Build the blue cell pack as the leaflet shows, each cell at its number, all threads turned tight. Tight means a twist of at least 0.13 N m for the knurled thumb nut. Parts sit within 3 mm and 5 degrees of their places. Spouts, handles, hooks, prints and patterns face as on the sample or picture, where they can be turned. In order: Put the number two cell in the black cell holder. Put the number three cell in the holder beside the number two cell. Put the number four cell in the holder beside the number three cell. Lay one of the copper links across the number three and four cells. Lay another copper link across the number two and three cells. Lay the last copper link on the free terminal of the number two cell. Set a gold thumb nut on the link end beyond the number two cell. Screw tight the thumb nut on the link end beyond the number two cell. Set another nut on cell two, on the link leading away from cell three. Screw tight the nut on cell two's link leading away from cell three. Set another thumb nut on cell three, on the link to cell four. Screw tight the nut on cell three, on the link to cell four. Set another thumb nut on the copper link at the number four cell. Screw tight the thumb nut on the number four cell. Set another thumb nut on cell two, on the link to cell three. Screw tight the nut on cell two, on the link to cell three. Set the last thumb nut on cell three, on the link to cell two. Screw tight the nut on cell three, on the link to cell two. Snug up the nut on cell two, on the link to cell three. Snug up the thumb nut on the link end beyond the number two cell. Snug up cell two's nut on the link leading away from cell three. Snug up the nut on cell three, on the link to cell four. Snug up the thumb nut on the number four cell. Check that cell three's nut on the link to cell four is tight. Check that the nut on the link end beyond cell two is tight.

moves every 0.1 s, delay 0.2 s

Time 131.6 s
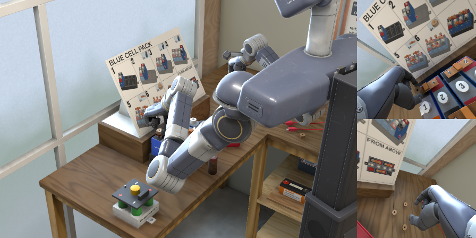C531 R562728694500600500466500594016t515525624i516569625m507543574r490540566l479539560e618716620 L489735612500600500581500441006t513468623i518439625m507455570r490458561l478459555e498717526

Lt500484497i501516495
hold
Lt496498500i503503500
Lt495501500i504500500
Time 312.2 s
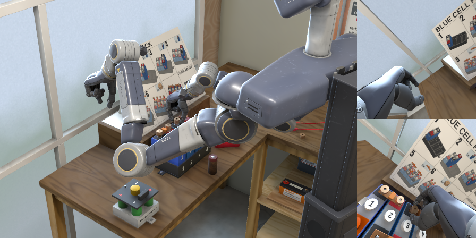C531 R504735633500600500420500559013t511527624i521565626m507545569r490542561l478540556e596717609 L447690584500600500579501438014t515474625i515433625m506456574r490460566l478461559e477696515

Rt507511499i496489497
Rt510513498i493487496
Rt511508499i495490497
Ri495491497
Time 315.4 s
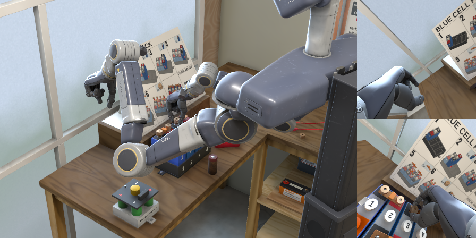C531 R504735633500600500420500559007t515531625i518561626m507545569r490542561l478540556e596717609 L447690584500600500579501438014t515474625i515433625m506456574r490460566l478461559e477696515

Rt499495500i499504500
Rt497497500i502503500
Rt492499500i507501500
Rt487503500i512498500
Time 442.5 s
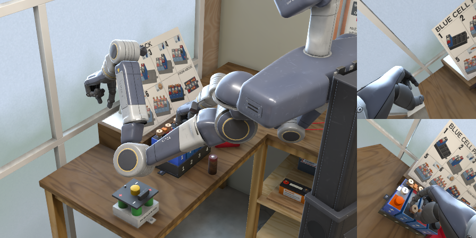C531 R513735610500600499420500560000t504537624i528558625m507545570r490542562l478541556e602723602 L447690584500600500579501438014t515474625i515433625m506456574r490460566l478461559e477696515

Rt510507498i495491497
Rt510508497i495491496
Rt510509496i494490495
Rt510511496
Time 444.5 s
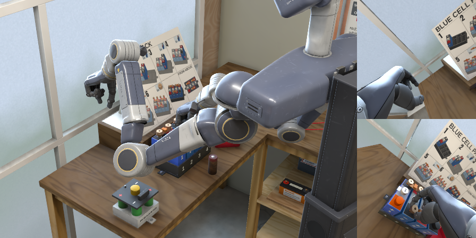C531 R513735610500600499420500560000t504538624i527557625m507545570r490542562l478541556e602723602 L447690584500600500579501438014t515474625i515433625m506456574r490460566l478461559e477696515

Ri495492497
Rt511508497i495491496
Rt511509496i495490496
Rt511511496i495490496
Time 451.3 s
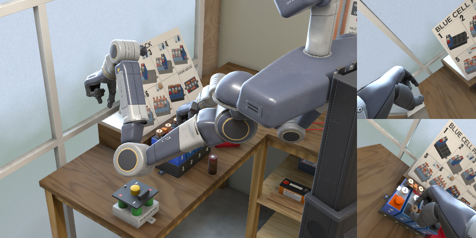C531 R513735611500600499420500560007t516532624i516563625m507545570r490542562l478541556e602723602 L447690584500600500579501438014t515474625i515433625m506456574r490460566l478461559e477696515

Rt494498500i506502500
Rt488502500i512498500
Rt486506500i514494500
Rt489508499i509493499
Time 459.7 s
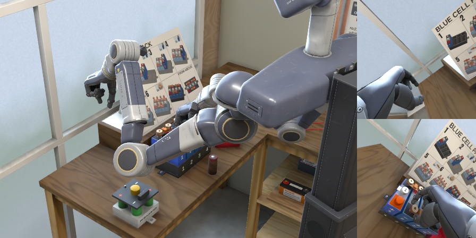C531 R513735610500600499420500560007t502532624i529563625m507545570r490542562l478541556e602723602 L447690584500600500579501438014t515474625i515433625m506456574r490460566l478461559e477696515

Rt510512498i494488496
Rt510507499i495491497
Rt510507498
Rt511507498i495492496
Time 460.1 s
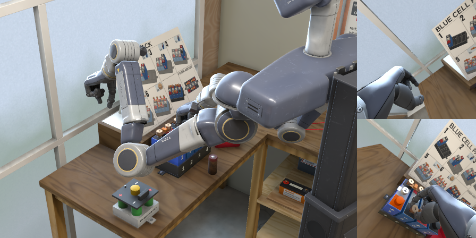C531 R513735610500600499420500560000t504537624i527557625m507545570r490542562l478541556e602723602 L447690584500600500579501438014t515474625i515433625m506456574r490460566l478461559e477696515

Rt511509497i494491496
Ri493491496
Rt510510496i494490496
Ri495488496
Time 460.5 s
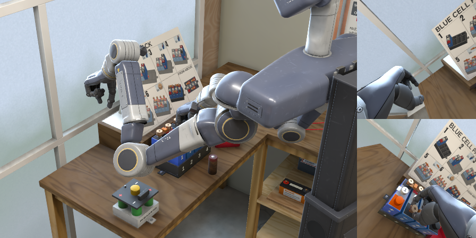C531 R513735611500600499420500560004t510534625i524561626m507545570r490542562l478541556e602723602 L447690584500600500579501438014t515474625i515433625m506456574r490460566l478461559e477696515

Rt507512495
hold
Rt501497500i499502500
Rt500494500i499505500
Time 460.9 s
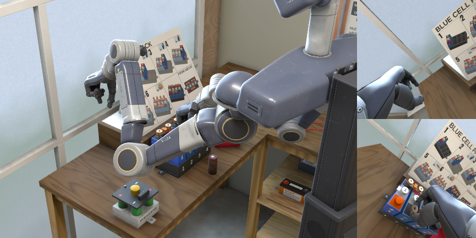C531 R513735611500600499420500560006t517533624i516562626m507545570r490542562l478541556e602723602 L447690584500600500579501438014t515474625i515433625m506456574r490460566l478461559e477696515

Rt498495500i500505500
Rt493497500i506502500
Rt487502500i511498500
Rt485506500i514494500
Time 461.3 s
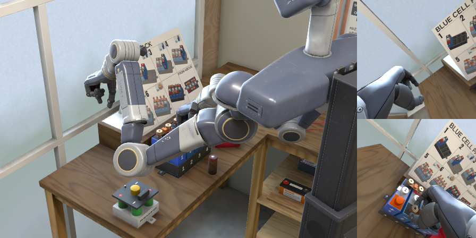C531 R513735610500600499420500560013t517528624i515567626m507545570r490542562l478541556e602723602 L447690584500600500579501438014t515474625i515433625m506456574r490460566l478461559e477696515

Rt490508500i510493500
Rt498509500i502492499
Rt507512499i496489497
Rt510513498i493487496
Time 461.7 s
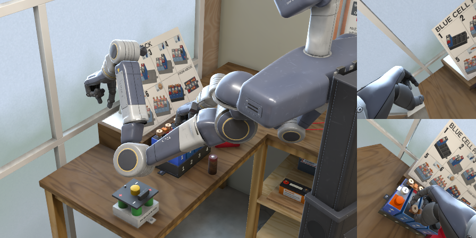C531 R513735610500600499420500560005t501534624i530561626m507545570r490542562l478541556e602723602 L447690584500600500579501438014t515474625i515433625m506456574r490460566l478461559e477696515

Rt510507499i495491497
Ri495492497
Rt510507498i495492497
Rt510508497i494491496
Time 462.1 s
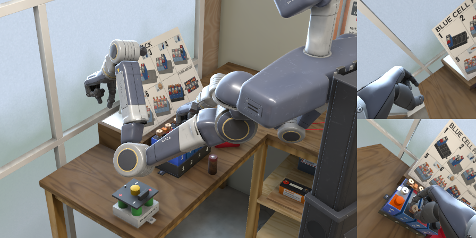C531 R513735610500600499420500560000t505538625i527558625m507545570r490542562l478541556e602723602 L447690584500600500579501438014t515474625i515433625m506456574r490460566l478461559e477696515

Rt511509497
Rt511510496i495490496
Rt510511496i495489496
Rt510512496
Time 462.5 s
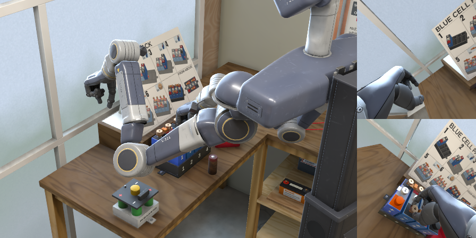C531 R513735610500600499420500560003t509535625i523561626m507545570r490542562l478541556e602723602 L447690584500600500579501438014t515474625i515433625m506456574r490460566l478461559e477696515

hold
Rt503499499i498501499
Rt501496499i498504499
Rt500495499i499504499
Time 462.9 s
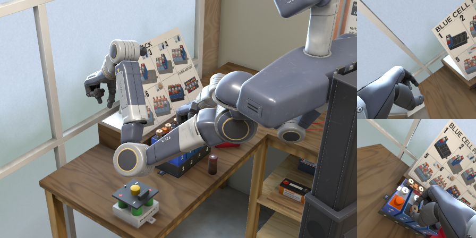C531 R513735611500600499420500560006t517533625i516563626m507545570r490542562l478541556e602723602 L447690584500600500579501438014t515474625i515433625m506456574r490460566l478461559e477696515

Rt496496500i503503500
Rt489500500i509500500
Rt485504500i513496500
R501500500t486507500i512493500
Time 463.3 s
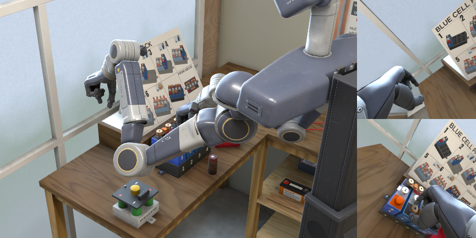C531 R513735610500600499420500560013t515528624i517567625m507545570r490542562l478541556e602723602 L447690584500600500579501438014t515474625i515433625m506456574r490460566l478461559e477696515

Rt495508500i506492500
Rt504511499i498490498
Rt510513498i494487497
Rt511509499i494490497
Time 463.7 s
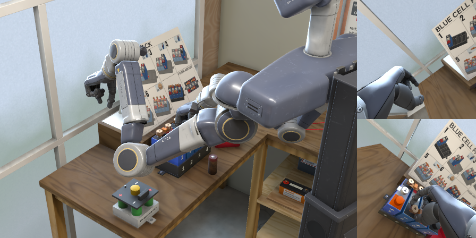C531 R513735610500600499420500560003t501534624i530560625m507545570r490542562l478541556e602723602 L447690584500600500579501438014t515474625i515433625m506456574r490460566l478461559e477696515

hold
Rt510507499i495492497
Rt510508497i494491496
Rt511508497i493491496
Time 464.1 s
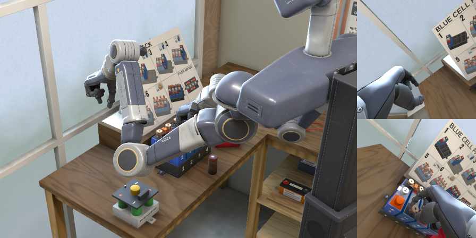C531 R513735610500600499420500560000t505537624i527558625m507545570r490542562l478541556e602723602 L447690584500600500579501438014t515474625i515433625m506456574r490460566l478461559e477696515

R502499502501500500500t511509497i493491496
R503499503t511510496i494490496
Rt509511496i495490496
hold
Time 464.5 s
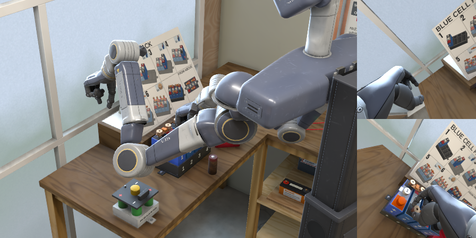C531 R512735609500600499419500559003t511535624i522560626m507545570r490542562l478541556e602723602 L447690583500600501579501438014t515474625i515433625m506456574r490460566l478461559e477696515

Rt499506498
Rt498498500i498496498
Rt497489502i497505500
Rt498486502i497508500
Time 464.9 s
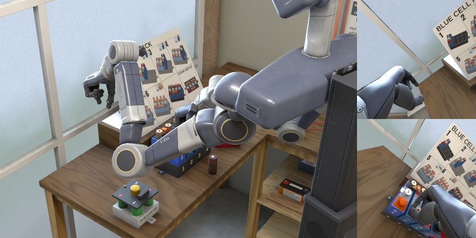C531 R511735608499600499419500558000t520542622i518559625m507545570r490542562l478541556e602723602 L447691583500600500579500438014t515474625i515433625m506456574r490460566l478461559e477696515

hold
Rt499494501
hold
Ri498504501
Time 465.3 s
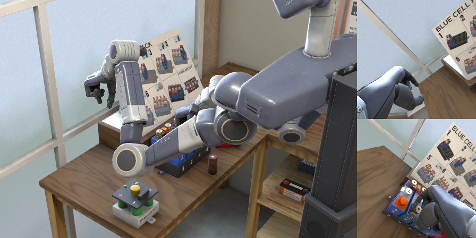C531 R512736608499600499419500558011t517529624i518563625m507545570r490542562l478541556e602723602 L447690583500600501579501438014t515474625i515433625m506456574r490460566l478461559e477696515

Ri500501500
R505498510t499500500i498503501m500499503r500500502l500499501
Rt498499500i497504501m500499505l500500502
Rt499498500i496506501l500500502
R505496509t499498500i495508501r500500502l500500501
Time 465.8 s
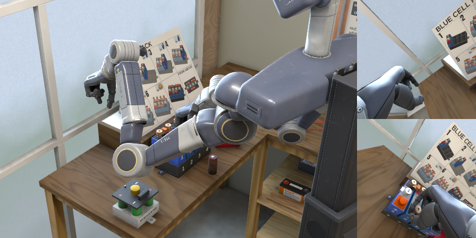C531 R512736608500600499419500558012t517527624i519563625m507544570r490542562l478541556e602723602 L447690584500600500579501438014t515474625i515433625m506456574r490460566l478461559e477696515

R505493509i495509501l500499501
R504487509i495508500r500499501e494494509
R502484501i499501500r500499501l501499501
R507479502i501498500
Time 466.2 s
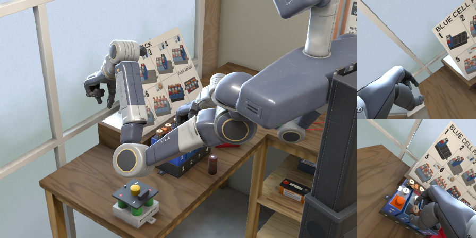C531 R513734610500600500420500560016t515525624i515569626m507544575r490542564l478540558e602723602 L447690584500600500579501438014t515474625i515433625m506456574r490460566l478461559e477696515

R516476507r500499501
R529480518
R541490526
R547498531
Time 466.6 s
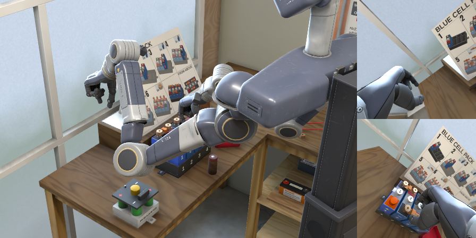C531 R516726613500600500420500560017t515525624i515570626m507544575r490541565l479539559e601720606 L447690584500600500579501438014t515474625i515433625m506456574r490460566l478461559e477696515

R548503531
R547505530
R547507529
R548508528
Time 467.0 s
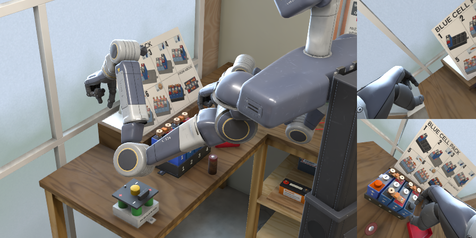C531 R532724623500600500420500560017t515525624i515569626m507544575r490540566l479539559e613725604 L448690584500600500579501438014t515474625i515433625m506456574r490460566l478461559e477696515

R549507527
R550507525
R550508523
R551508521
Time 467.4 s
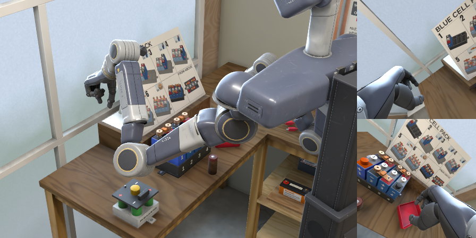C531 R555727638499600500420500560017t515525624i515569626m507544575r490540566l479539559e624730595 L447690584500600500579501438014t515474625i515433625m506456574r490460566l478461559e477696515

R552508519
R553508517
R554508515
R554508513
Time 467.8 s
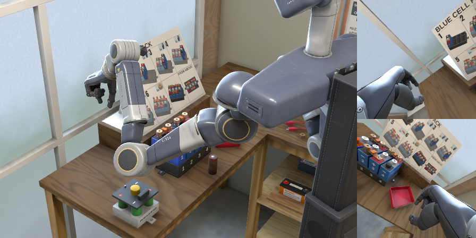C531 R577731647499600500420499560017t515525624i515569626m507544575r490540566l479539559e629732587 L448690584500600500579501438014t515474625i515433625m506456574r490460566l478461559e477696515

R554507512e508499498
R554510511
R554513510
R551519509
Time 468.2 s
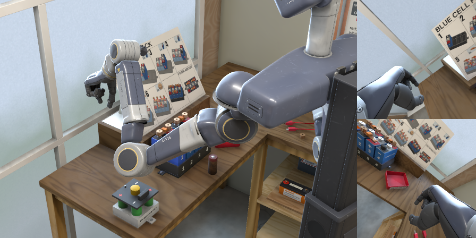C531 R600734654499600500420499560017t515525624i515569626m507544575r490540566l479539559e631733583 L448690584500600500579501438014t515474625i515433625m506456574r490460566l478461559e477696515

R547525509
R537530508
R525533505
R514529502
